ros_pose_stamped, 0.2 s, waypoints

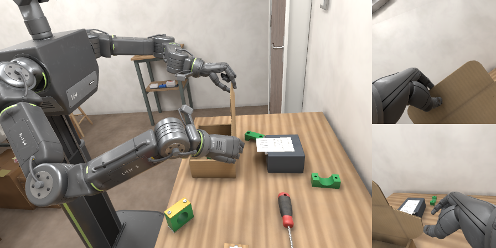R 640 -197 193, 12 70 -71, 99 -17 0, 16, tips 13 19 105, 13 59 106, 5 37 62, -8 34 56, -18 33 50. L 643 19 273, 55 -15 -82, -83 2 -56, 2, tips 13 -28 104, 14 -48 106, 5 -36 63, -8 -34 56, -18 -33 51. Base. Camera 673 -723 589, -23 83 -50, 97 17 -16
right_pose: {position: {x: 0.6397, y: -0.1971, z: 0.1932}, orientation: {x: -0.706, y: -0.595, z: -0.293, w: 0.248}}
right_gripper: {position: 0.0163}
right_thumb: {thumb_x: 0.0129, thumb_y: 0.0189, thumb_z: 0.1048}
right_index: {index_x: 0.0132, index_y: 0.0590, index_z: 0.1057}
right_middle: {middle_x: 0.0051, middle_y: 0.0366, middle_z: 0.0623}
right_ring: {ring_x: -0.0082, ring_y: 0.0337, ring_z: 0.0556}
right_little: {little_x: -0.0180, little_y: 0.0329, little_z: 0.0504}
left_pose: {position: {x: 0.6433, y: 0.0189, z: 0.2733}, orientation: {x: -0.654, y: 0.695, z: -0.254, w: 0.157}}
left_gripper: {position: 0.0019}
left_thumb: {thumb_x: 0.0128, thumb_y: -0.0275, thumb_z: 0.1044}
left_index: {index_x: 0.0138, index_y: -0.0479, index_z: 0.1057}
left_middle: {middle_x: 0.0051, middle_y: -0.0362, middle_z: 0.0627}
left_ring: {ring_x: -0.0079, ring_y: -0.0341, ring_z: 0.0559}
left_little: {little_x: -0.0180, little_y: -0.0327, little_z: 0.0506}
base: {forward: 0.0000, left: 0.0000, turn_left: 0.000}

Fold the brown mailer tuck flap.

right_pose: {position: {x: 0.6398, y: -0.1971, z: 0.1933}, orientation: {x: -0.706, y: -0.596, z: -0.293, w: 0.248}}
right_thumb: {thumb_x: 0.0131, thumb_y: 0.0189, thumb_z: 0.1049}
right_index: {index_x: 0.0131, index_y: 0.0591, index_z: 0.1057}
right_middle: {middle_x: 0.0051, middle_y: 0.0366, middle_z: 0.0625}
right_ring: {ring_x: -0.0082, ring_y: 0.0337, ring_z: 0.0557}
right_little: {little_x: -0.0177, little_y: 0.0325, little_z: 0.0500}
left_pose: {position: {x: 0.6435, y: 0.0189, z: 0.2735}, orientation: {x: -0.654, y: 0.695, z: -0.254, w: 0.157}}
left_gripper: {position: 0.0000}
left_thumb: {thumb_x: 0.0128, thumb_y: -0.0285, thumb_z: 0.1044}
left_index: {index_x: 0.0136, index_y: -0.0440, index_z: 0.1055}
left_middle: {middle_x: 0.0051, middle_y: -0.0363, middle_z: 0.0631}
left_ring: {ring_x: -0.0079, ring_y: -0.0341, ring_z: 0.0560}
left_little: {little_x: -0.0178, little_y: -0.0320, little_z: 0.0500}
base: {forward: 0.0001, left: 0.0001, turn_left: 0.000}
